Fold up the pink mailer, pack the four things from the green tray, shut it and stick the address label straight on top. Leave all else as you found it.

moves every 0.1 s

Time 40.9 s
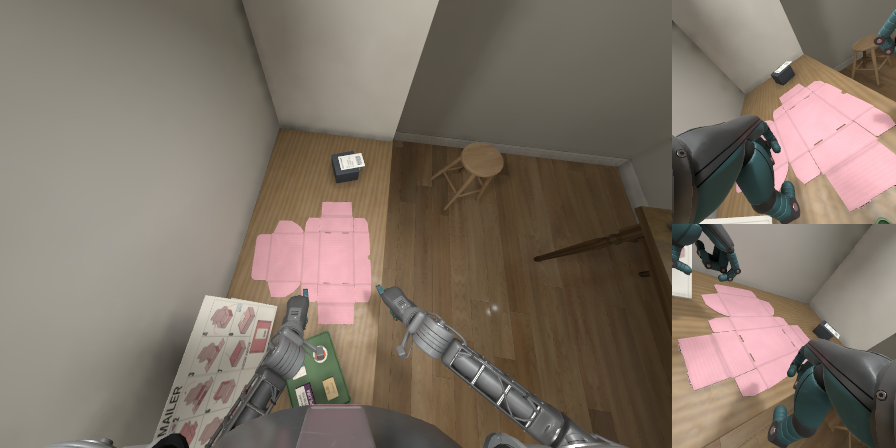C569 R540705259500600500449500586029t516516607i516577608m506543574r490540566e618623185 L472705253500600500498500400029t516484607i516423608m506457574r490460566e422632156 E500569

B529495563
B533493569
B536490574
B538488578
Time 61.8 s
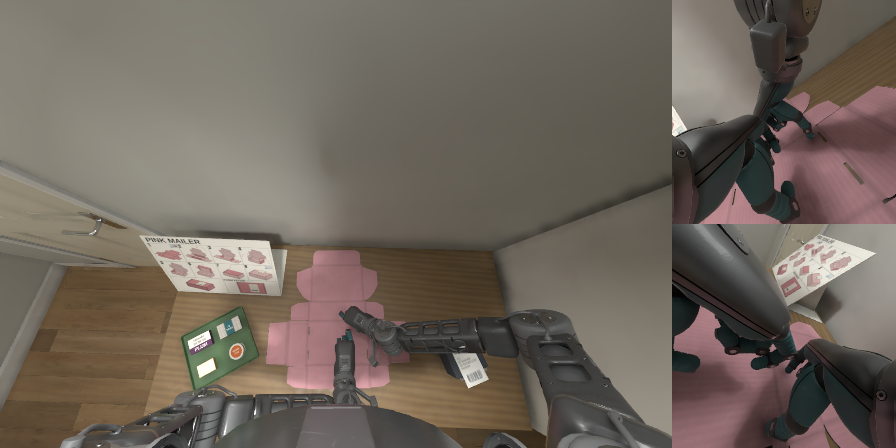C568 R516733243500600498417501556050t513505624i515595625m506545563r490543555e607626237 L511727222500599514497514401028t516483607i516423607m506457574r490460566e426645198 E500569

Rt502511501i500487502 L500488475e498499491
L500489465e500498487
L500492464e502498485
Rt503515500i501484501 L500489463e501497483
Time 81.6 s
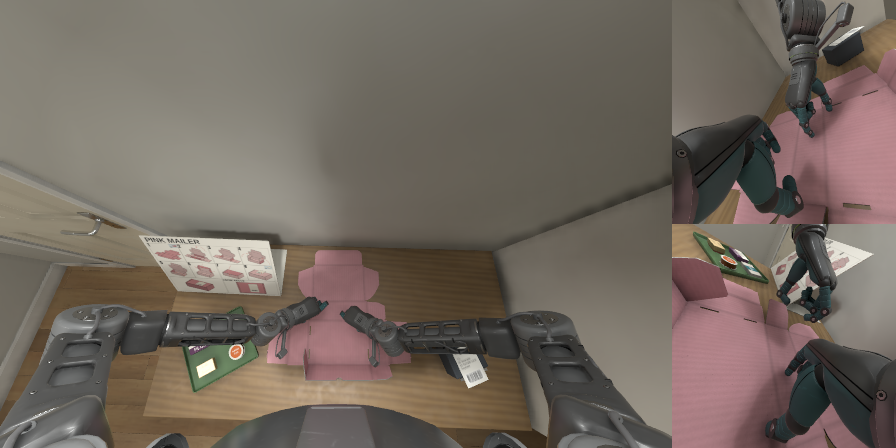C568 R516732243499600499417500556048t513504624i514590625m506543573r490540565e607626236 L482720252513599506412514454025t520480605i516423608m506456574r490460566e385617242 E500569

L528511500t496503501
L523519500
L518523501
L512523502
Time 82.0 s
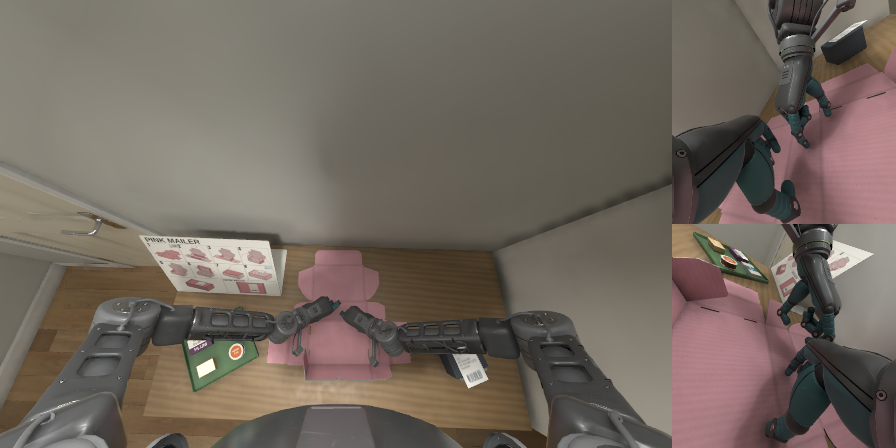C568 R517732243499600499417500556048t513504624i514590625m506543573r490540565e607626236 L492726253513599506412514454028t516483606i516423608m506456574r490460566e395624244 E500569

L508519499
L503511500
L499502499e502500502
L491488499e491491505
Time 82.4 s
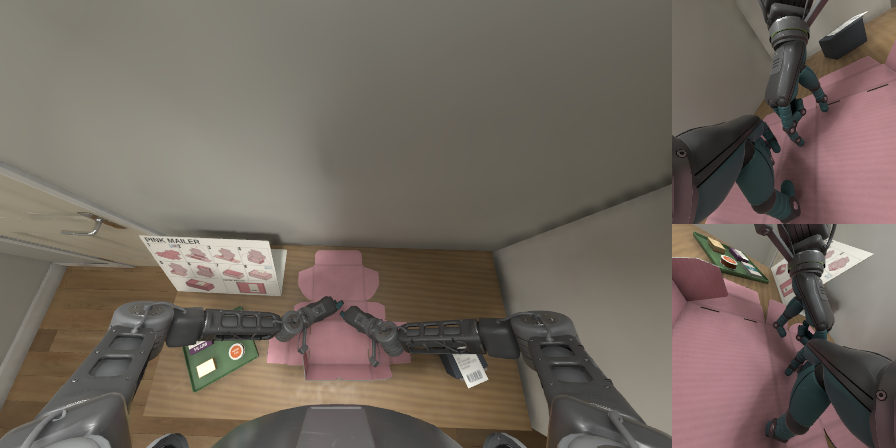C568 R517732243499600499417500556048t513504624i514590625m506543573r490540565e607626236 L494731253513599506412514454028t516483606i516423608m506456574r490460566e399627243 E500569

L482478499e479483504
L470477499e470478498
L463483499e468478492
L462492499e472482487
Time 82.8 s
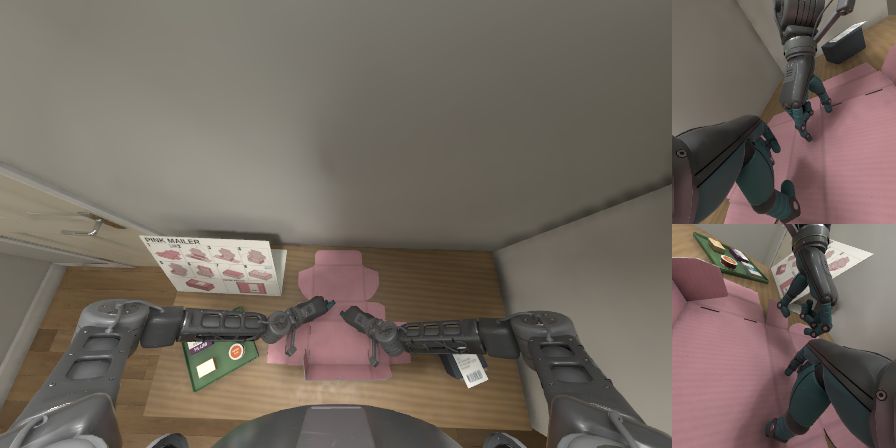C568 R517732243499600499417500556048t513504624i514590625m506543573r490540565e607626236 L485723253512599506412514454028t516483606i516423608m506456574r490460566e388619243 E500569

L466495500e476485486
L473487499e478482490
L480476498e479478496
L488479499
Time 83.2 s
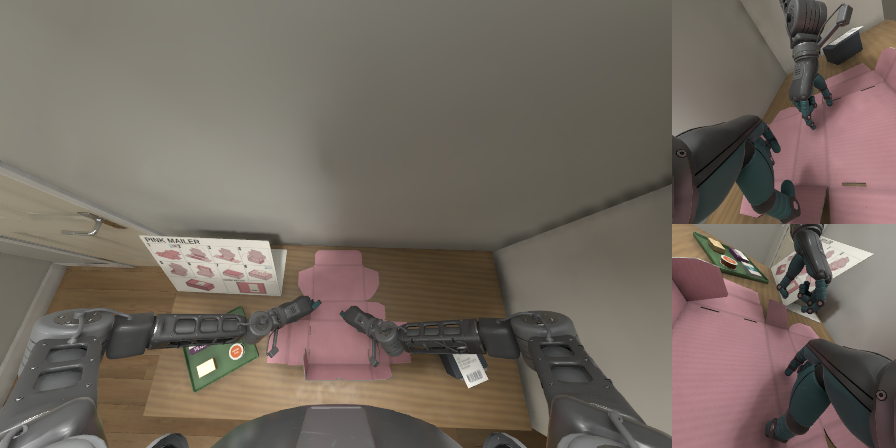C568 R517732243499600499417500556048t513504624i514590625m506543573r490540565e607626236 L474719253513599506412514454028t516483606i516423608m506456574r490460566e379612239 E500569

hold
hold
hold
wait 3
L498501499
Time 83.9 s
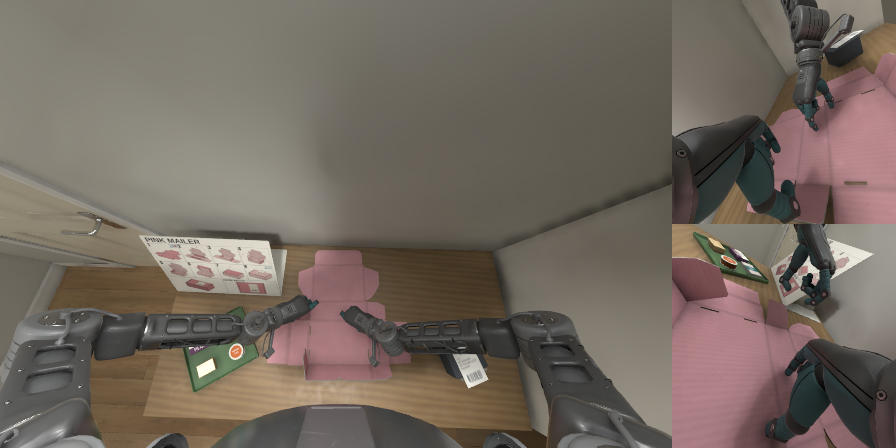C568 R517732243499600499417500556048t513504624i514590625m506543573r490540565e607626236 L472715253513599506412514454028t516483606i516423608m506456574r490460566e378610239 E500569

hold
hold
hold
L489509500
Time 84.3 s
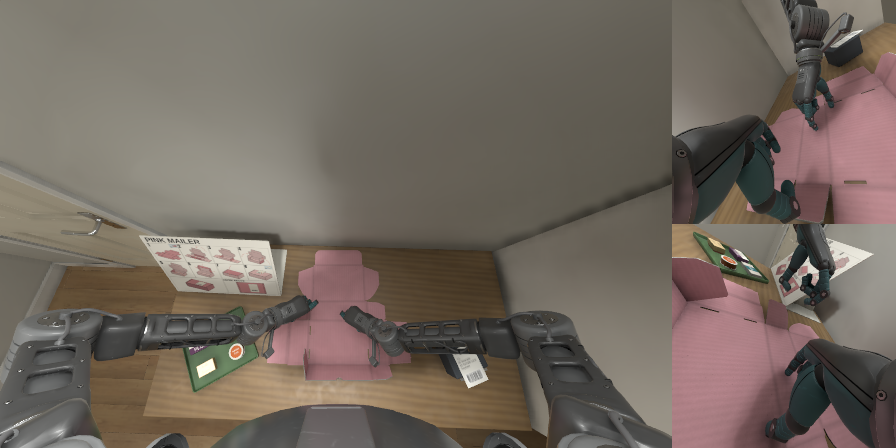C568 R517732243499600499417500556048t513504624i514590625m506543573r490540565e607626236 L472715253513599506412514454028t516483606i516423608m506456574r490460566e377610239 E500569

L479519500501500500500
L475528498
L482530498500501500500
L490533499
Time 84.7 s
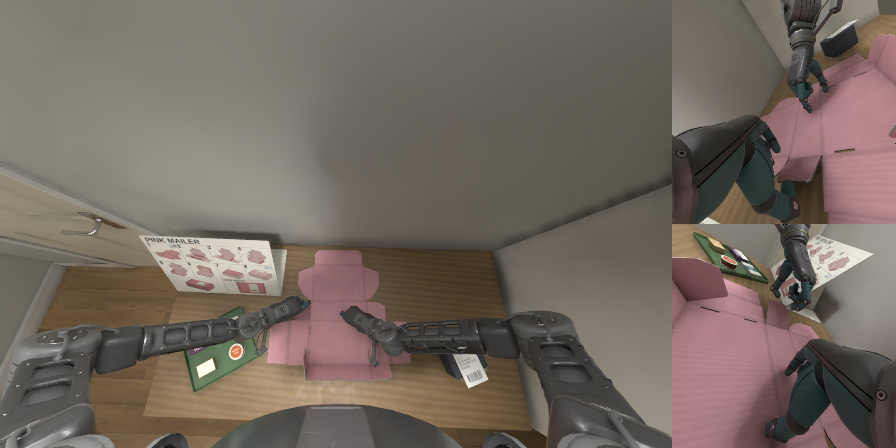C568 R517732243499600499417500556048t513504624i514590625m506543573r490540565e607626236 L464726253512599506412514455028t516483606i516423608m506456574r490460566e377613231 E500569

L495534500e514523482
L498527499e513519487
L499517499e509512493
L499508499e505506498
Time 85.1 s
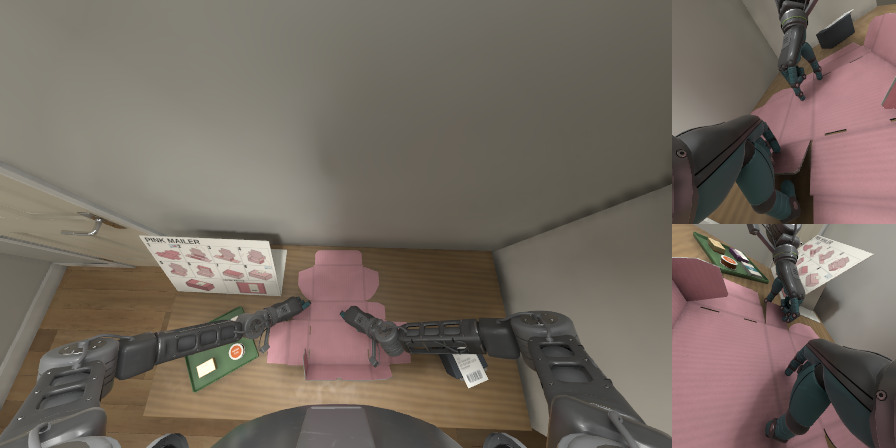C568 R517732243499600499417500556048t513504624i514590625m506543573r490540565e607626236 L463736253512599506412513455028t516483606i516423608m506456574r490460566e381621225 E500569

hold
hold
hold
L499501500
L499503500500500499500
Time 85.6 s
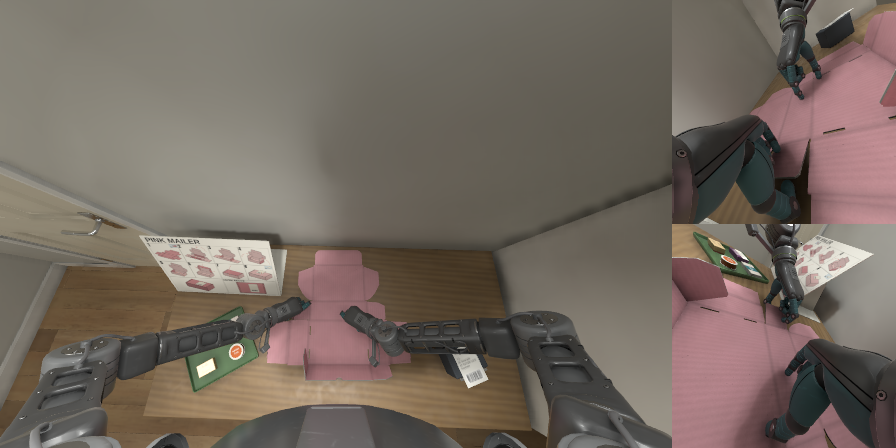C568 R517732243499600499417500556048t513504624i514590625m506543573r490540565e607626236 L463737253512599506412513455028t516483606i516422608m506456574r490460566e382621225 E500569

L501504500
L506503499500500500500
L510502499
L514501498t500501501
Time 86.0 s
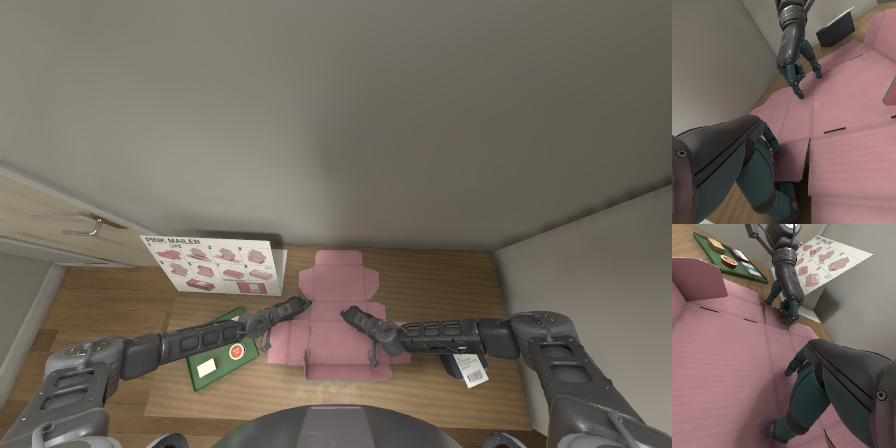C568 R516732244499600500417500556048t513503624i514589625m506543573r490540565e607626236 L464737253512599506412513455028t515483606i516423608m506456574r490460566e383622225 E500569

L512500498
L508500497
hold
Lt502501500
